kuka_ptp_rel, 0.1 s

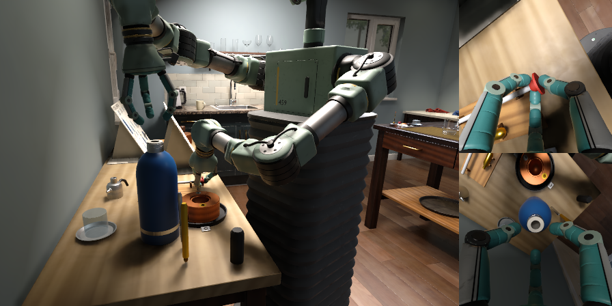R joints 102 1 -82 49 -134 139 102, 573 -9 308, -12 -1 -99, 23 97 -4, 49, tips 0 -33 147, 28 16 147, -28 16 147. L joints 58 -2 -85 95 -133 79 -133, 321 -219 31, -20 -49 -85, -93 38 0, 15, tips 0 14 148, 14 -9 148, -14 -8 148. Torso joints 435. Base. Camera 811 599 391, -58 -77 -26, -80 60 1

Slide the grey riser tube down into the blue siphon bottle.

R: GRIP(49.0)
L: GRIP(0.2)
L: SET_thumb({thumb_x 0.0, thumb_y -6.0, thumb_z -3.8})
L: SET_index({index_x -6.8, index_y 3.7, index_z -4.1})
L: SET_middle({middle_x 5.0, middle_y 3.3, middle_z -4.0})
